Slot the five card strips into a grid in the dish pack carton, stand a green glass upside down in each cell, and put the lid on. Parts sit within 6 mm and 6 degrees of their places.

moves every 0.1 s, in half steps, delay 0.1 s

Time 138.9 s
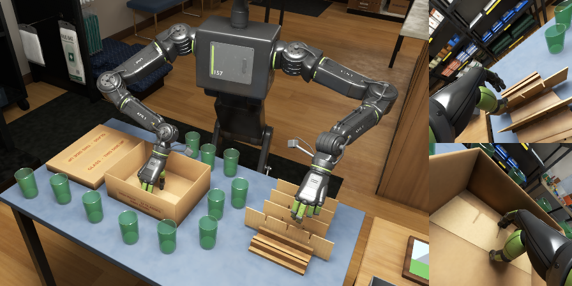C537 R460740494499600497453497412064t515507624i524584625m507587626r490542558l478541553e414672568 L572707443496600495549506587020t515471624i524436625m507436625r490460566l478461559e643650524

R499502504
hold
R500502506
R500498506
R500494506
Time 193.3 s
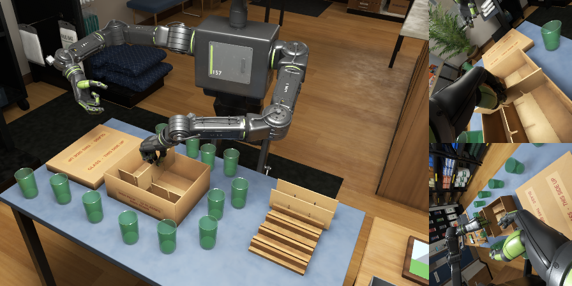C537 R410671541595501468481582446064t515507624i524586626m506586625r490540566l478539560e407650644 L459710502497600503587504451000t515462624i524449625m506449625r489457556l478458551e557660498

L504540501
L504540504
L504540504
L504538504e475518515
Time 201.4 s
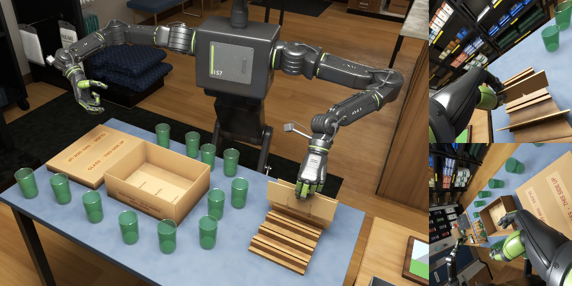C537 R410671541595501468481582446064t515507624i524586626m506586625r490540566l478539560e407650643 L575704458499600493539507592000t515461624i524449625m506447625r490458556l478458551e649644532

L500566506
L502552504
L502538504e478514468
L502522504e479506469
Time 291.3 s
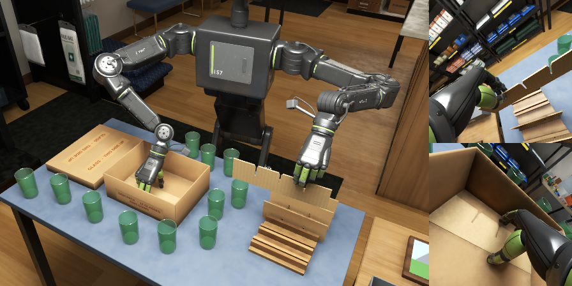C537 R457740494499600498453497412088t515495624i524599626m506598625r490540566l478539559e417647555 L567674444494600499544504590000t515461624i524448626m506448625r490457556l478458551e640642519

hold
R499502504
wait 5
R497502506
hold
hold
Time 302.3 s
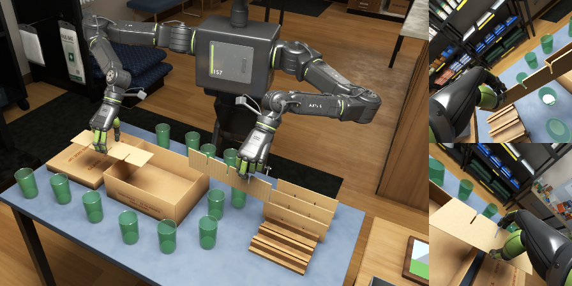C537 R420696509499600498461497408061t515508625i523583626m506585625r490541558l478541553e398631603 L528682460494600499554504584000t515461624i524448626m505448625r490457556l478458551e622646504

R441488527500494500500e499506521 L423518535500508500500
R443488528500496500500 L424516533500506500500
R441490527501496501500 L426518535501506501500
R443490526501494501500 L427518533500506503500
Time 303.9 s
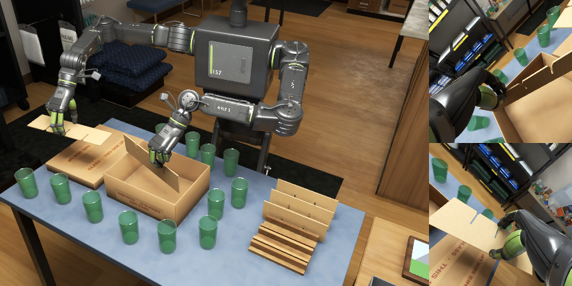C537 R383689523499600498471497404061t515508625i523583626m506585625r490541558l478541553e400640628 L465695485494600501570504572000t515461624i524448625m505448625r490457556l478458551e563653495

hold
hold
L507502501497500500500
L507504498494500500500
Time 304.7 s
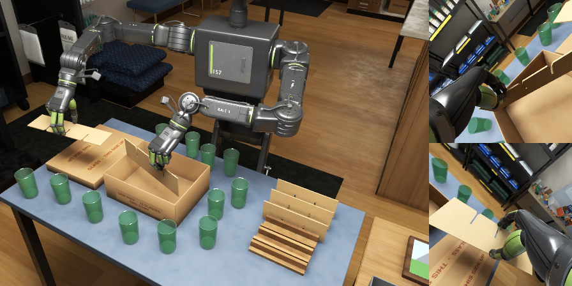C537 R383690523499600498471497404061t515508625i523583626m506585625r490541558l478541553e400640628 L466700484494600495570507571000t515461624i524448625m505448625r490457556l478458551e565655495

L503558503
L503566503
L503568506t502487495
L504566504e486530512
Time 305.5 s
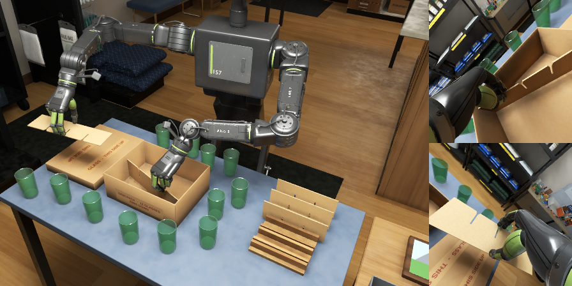C537 R383690523499600498471497404061t515508625i523583626m506585625r490541558l478541553e400640628 L466722483494600495570508571000t515461624i524448625m505448625r490457556l478458551e565667499

hold
hold
L507502507499488499500
L510506512497476500500
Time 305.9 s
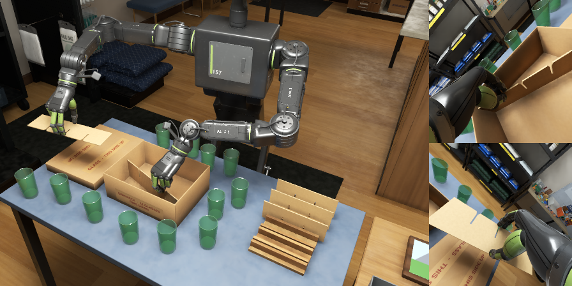C537 R383690523499600498471497404061t515508625i523583626m506585625r490541558l478541553e400640628 L466722484494600494567508573000t515461624i524448625m505448625r490457556l478458551e564668499

L510508518499472501500
L510508518500472500500
L509506514499476499500
L507506510499484499500
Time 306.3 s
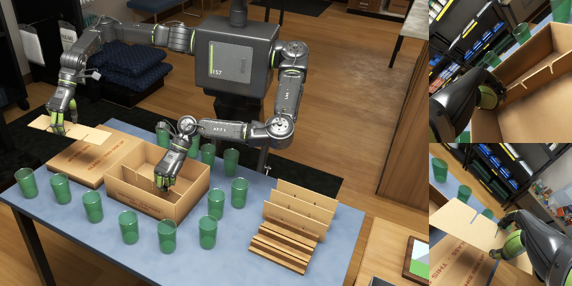C537 R383690523499600498471497404061t515508625i523583626m506585625r490541558l478541553e400640628 L468723486495600493553509584000t515461624i524448625m505448625r490457556l478458551e562671501

L506504506500492500500
hold
hold
L504504504500498500500
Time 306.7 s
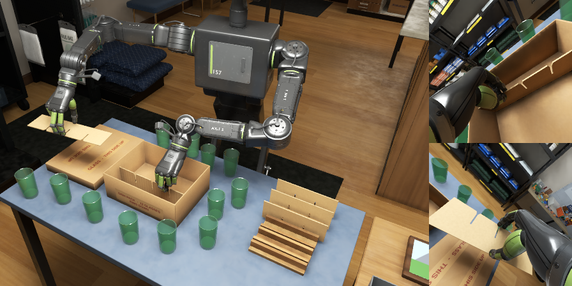C537 R383690523499600498471497404061t515508625i523583626m506585625r490541558l478541553e400640628 L468724487495600492548509587000t515461624i524448625m505448625r490457556l478458551e561672502

L504506504
L504506504
L503506503499500501500
hold
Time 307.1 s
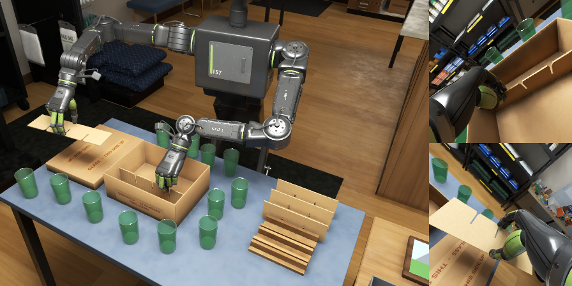C537 R383690523499600498471497404061t515508625i523583626m506585625r490541558l478541553e400640628 L468724487495600492547510588000t515461624i524448625m505448625r490457556l478458551e561673502

Lt501490496i498505498m500504498
Lt500497499i499502499m500501499
Lt500501500i500499500m500499500
Lt500502500i501497500m500498500
Lm500498500
Li500499500
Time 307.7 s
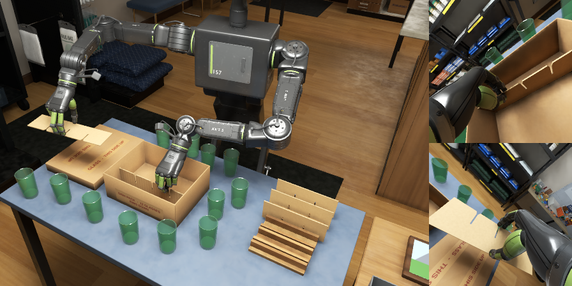C537 R383690523499600498471497404061t515508625i523583626m506585625r490541558l478541553e400640627 L468725487495600492547510588002t515463624i525446625m505446625r490457556l478458551e561673502

hold
Lt500499500i500498500m500498500r500501502l500501501
Lt500500501i499498500r500502506l501502505
L503498503m501498500r500501505l500501503
L503496503r500501503l501502504
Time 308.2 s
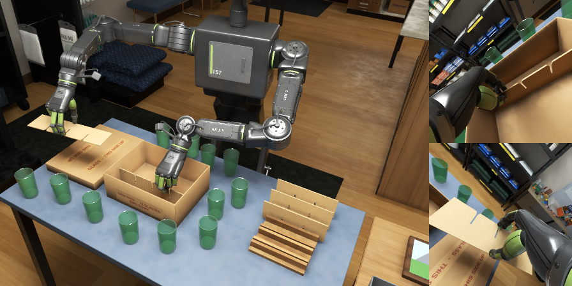C537 R383690523499600498471497404061t515508625i523583626m506585625r490541558l478541553e400640628 L468725487495600492547510588005t515463624i524443625m506443625r490459559l478460554e561673502

L503494503r500500502l501502503
L504494504r500500502
L504494504r500500502l500500502
L503496503r500500502
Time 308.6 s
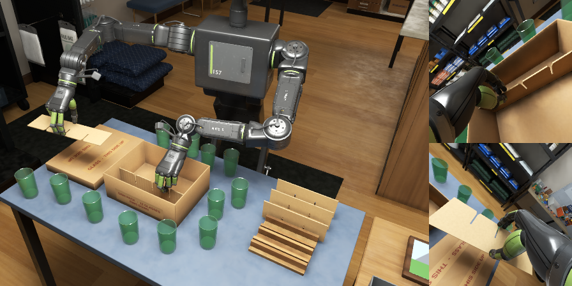C537 R383690523499600498471497404061t515508625i523583626m506585625r490541558l478541553e400640628 L468724487495600492547510588005t515463625i524443625m506443625r490459563l479462558e561672502

L503496503r500500502l500500501
L503496503r500500502l500500501
L503496503
L503496503r500501501
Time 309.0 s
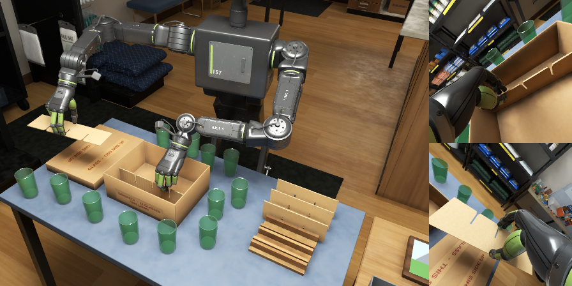C537 R383690523499600498471497404061t515508625i523583626m506585625r490541558l478541553e400640628 L468723487495600492547510588005t515463625i524443625m506443625r490459565l479462559e561672502

hold
hold
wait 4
L506502503
hold
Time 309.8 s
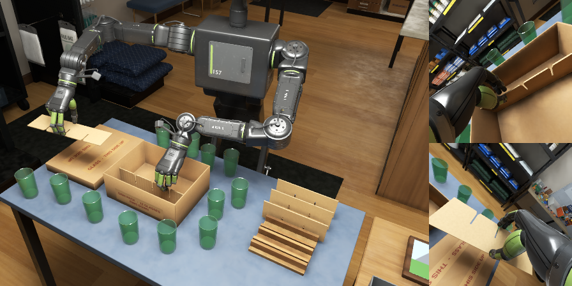C537 R383690523499600498471497404061t515508625i523583626m506585625r490541558l478541553e400640628 L468722487495600492547510588005t515463625i524443625m506443625r490460566l478461559e561672502

hold
hold
L503500503
L501500501
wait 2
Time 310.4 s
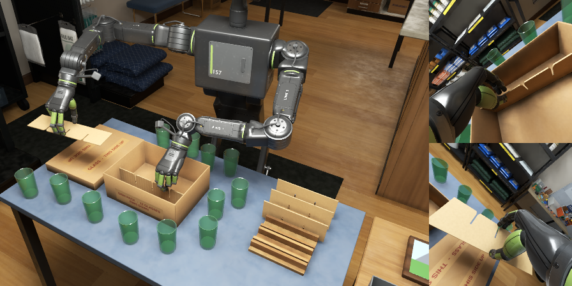C537 R383690523499600498471497404061t515508625i523583626m506585625r490541558l478541553e400640628 L468722487495600492547510588005t515463625i524443625m506443625r490460566l478461559e561672502

hold
L503498503e490492499
L503496503
L503490503
L504488504
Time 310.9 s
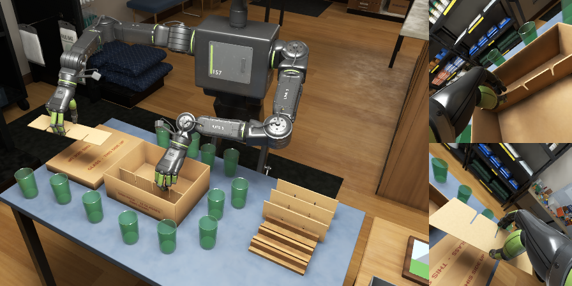C537 R383690523499600498471497404061t515508625i523583626m506585625r490541558l478541553e400640628 L468721487495600492547510588005t515463625i524443625m506443625r490460566l478461559e561670501

L504486504
L503486503
hold
L503498503
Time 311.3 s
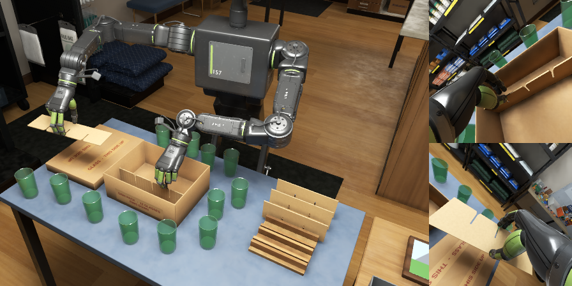C537 R383690523499600498471497404061t515508625i523583626m506585625r490541558l478541553e400640628 L468718487495600492547510588005t515463625i524443625m506443625r490460566l478461559e561669501

hold
hold
L503488503
L503472503
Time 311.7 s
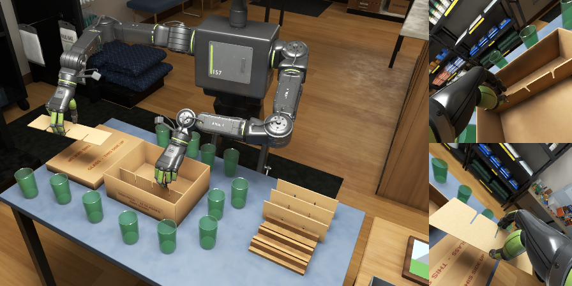C537 R383690523499600498471497404061t515508625i523583626m506585625r490541558l478541553e400640628 L468718487495600492547510588005t515463625i524443625m506443625r490460566l478461559e561669500

L503456503
L506442503t500506500i500494500m500495500
L514428500t500508500i500493500m500493500e498460487
L527418498e509454484
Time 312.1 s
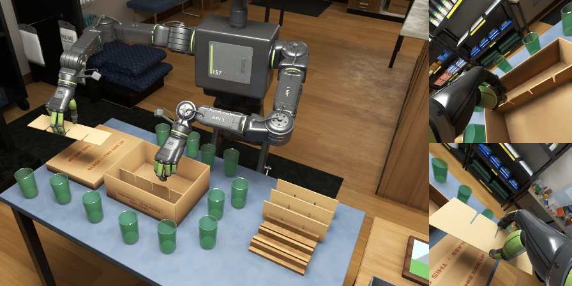C537 R383690523499600498471497404061t515508625i523583626m506585625r490541558l478541553e400640628 L469707486495600492547510588011t515466625i524440625m507440625r490460566l478461559e561663498

L546408492t500503500e529452481
L567404484
L587412475
L598422469
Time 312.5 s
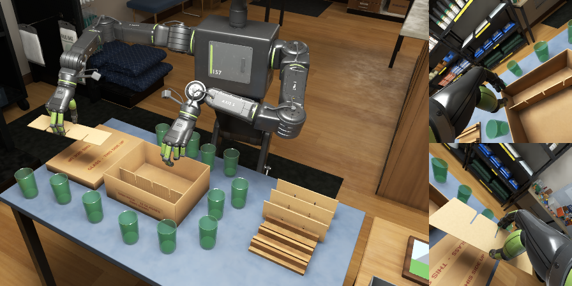C537 R383690523499600498471498404061t515508625i523583626m506585625r490541558l478541553e400640628 L480686483495599491547510588020t515471625i524436625m507436625r490460566l478461559e573652494

L604428463
L604430460e588464500
L602432462
L602430465
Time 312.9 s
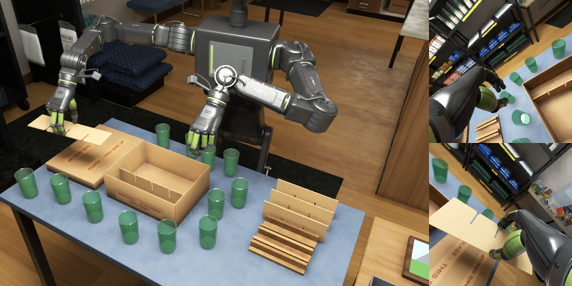C537 R383690522499600498471497404061t515508625i523583626m506585625r490541558l478541553e400640628 L500672475495599491547510588020t515471625i524436625m507436625r490460566l478461559e590646493

L602430465
L600432465
L581446470
L557462480
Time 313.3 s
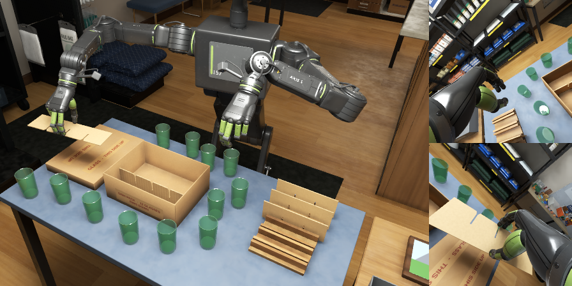C537 R383689523499600498471497404061t515508625i523583626m506585625r490541558l478541553e400640628 L522657467495600491547510588020t515471625i524436625m507436625r490460566l478461559e609640498

L529480492
L510494498
R503500503
L502502504
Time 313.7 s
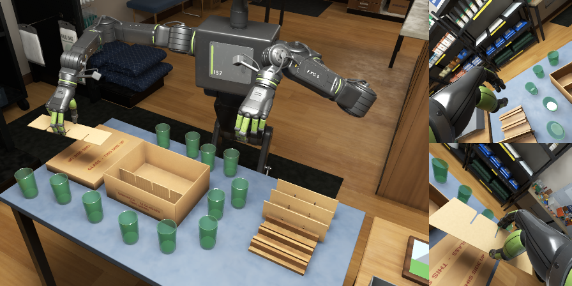C537 R383690523499600498471498404061t515508625i523583626m506585625r490541558l478541553e400640627 L529651463495600492547510588020t515471625i524436625m507436625r490460566l478461559e614638500

R504496504 L503502506501500501500
R504488504 L503502503506498503500
R502476504 L501504501511496503500
R502462504 L500508503516496504500
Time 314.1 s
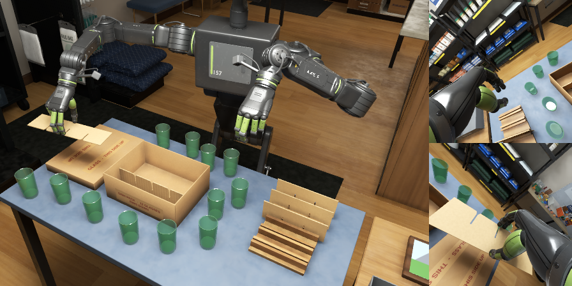C537 R383688523499600498471497404061t515508625i523583626m506585625r490541558l478541553e400640628 L529651463494600495546507588020t515471625i524436625m507436625r490460566l478461559e614638500

R503454503500498500500 L499510504521494507500
R518458498500496500500 L499510504524494506500
R538468492500492503500 L500510503524494506500
R555480489500490506500 L500510503523494508500e477504489
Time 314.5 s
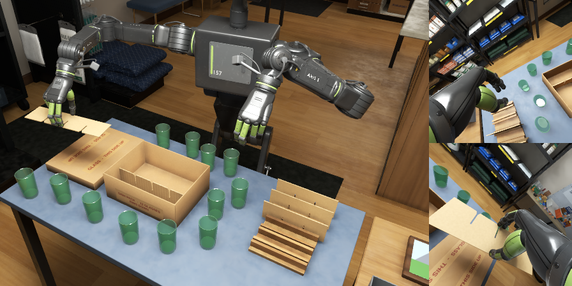C537 R384680522499600498472497404061t515508625i523583626m506585625r490541558l478541553e400640627 L528653464491599508543496590020t515471625i524436625m507436625r490460566l478461559e613639499

R566488485500488506500 L500510503523492508500
R569490485500486506500 L501508501521492507500
R567490484500486506500e492470448 L500510503524494506500
R569490483499486507500e493464444 L499510504523494508500
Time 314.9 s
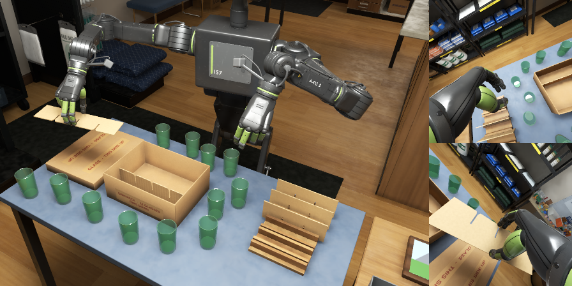C537 R396676519494600497481496402061t515508625i523583626m506585625r490541558l478541553e399637624 L528655464485596525538482591020t515471625i524436625m507436625r490460566l478461559e612640499

R567490484499486507500 L499510504523494508500
R566490485500488506500 L500510503524494506500
R567490484500488506500 L500510503521494507500
R570490484500486506500 L500512503521492507500
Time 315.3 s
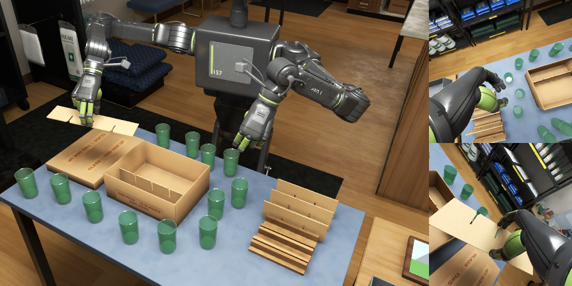C537 R410674514489599496491495400061t515508625i523583626m506585625r490541558l478541553e398633619 L526657465479589541536467588020t515471625i524436625m507436625r490460566l478461559e610642498

R569490485500486506500 L499512504524492506500
R567490484500486506500 L499510504524494506500
R567490484499486507500 L500510503523494508500
R566490485499488507500 L502512504521494507500
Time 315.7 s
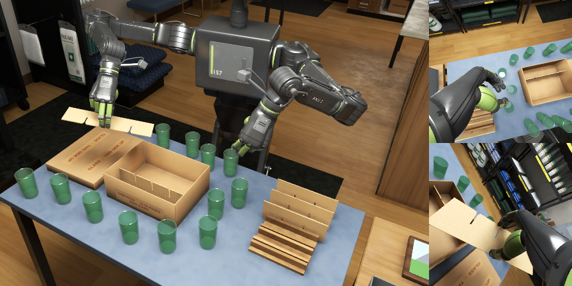C537 R426672509484599495503495400061t515508625i523583626m506585625r490541558l478541553e398627608 L525659466472577557533452582020t515471625i524436625m507436625r490460566l478461559e608645497

R567490484500488506500e511458425 L500512506521494507500
R567490484500486506500 L497512506523494508500
R567490484499486507500 L499512504524492506500
R566492485500486506500 L499512504524492506500
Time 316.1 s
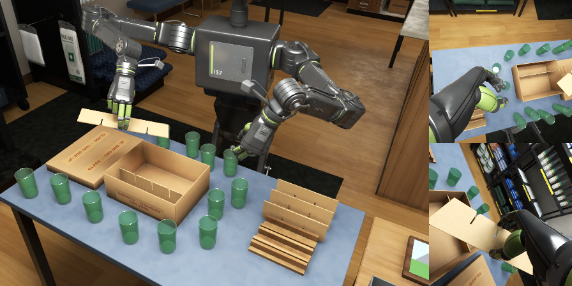C537 R439670506480598493512495401061t515508625i523583626m506585625r490541558l478541553e400621599 L525661466466567567532442575020t515471625i524436625m507436625r490460566l478461559e607647497

R566490485500486506500 L500512506523494508500
R566490485500488506500 L499512507521494507500
R569490485499488507500e533472421 L499512507521494507500
R569492485499486507500e536474424 L497512506523494508500
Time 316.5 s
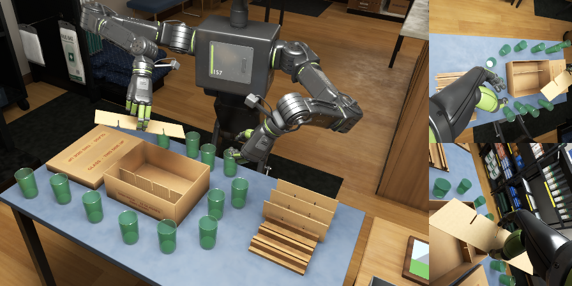C537 R453667502476597490523496403061t515508625i523583626m506585625r490541558l478541553e404615587 L524663467460552575531430565020t515471625i524436625m507436625r490460566l478461559e606650497

R567492484500486506500e539476427 L497512506523492508500
R566490485500486506500 L499514507523492505500
R566490485499488507500 L499512507523494505500
R566490485497488506500 L497512509523494508500
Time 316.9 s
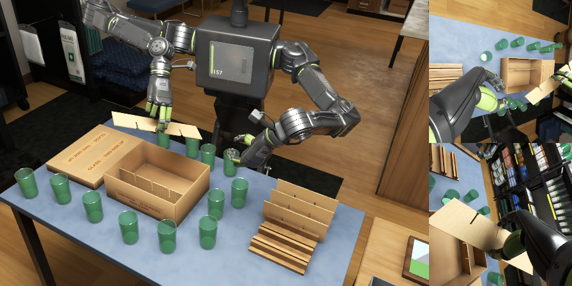C537 R469665497471595487534498406061t515508625i523583626m506585625r490541558l478541553e414606572 L523665467453534581531420551020t515471625i524436625m507436625r490460566l478461559e605655498

R565490484499486504500 L496512507523492508500
R566490485500486506500 L497512506524492506500
R565492487499486507500 L497512509521494507500
R565492487499486507500e554492446 L497514509521494507500
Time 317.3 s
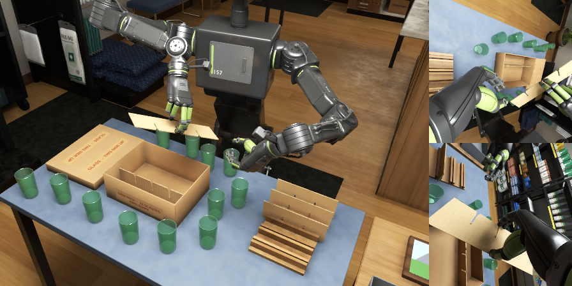C537 R483663493468593484543499410061t515508625i523583626m506585625r490541558l478541553e423602561 L522667468447516584534414538020t515471625i524436625m507436625r490460566l478461559e605659499

R562492487500488506500 L496512510521494507500
R549492492500490503500 L491510519517494505500
R532496495499494501500 L482506530511496503500
R514498500 L476504540
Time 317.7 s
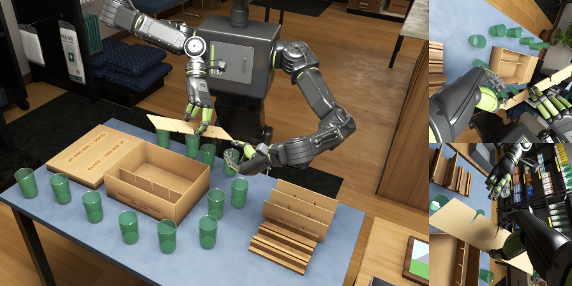C537 R495661489466592481551501414061t515508625i523583626m506585625r490541558l478541553e432599555 L520669470444502583536410526020t515471625i524436625m507436625r490460566l478461559e605664500

R502500504 L472502547
R499500507500500500500 L476500540
L484502529
L493502516
